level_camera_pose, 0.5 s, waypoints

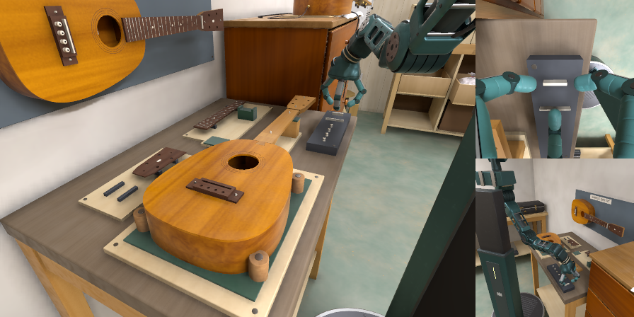R 328 298 857, 0 100 -1, 54 0 -84, 52, tips 0 -34 139, 30 17 139, -30 17 139. Base. Camera 343, -1 50 87, 100 2 0
R582574464500600499554500416052t500500500i500500500m500500500 B500500500

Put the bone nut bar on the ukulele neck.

R582576465500600500554500416052
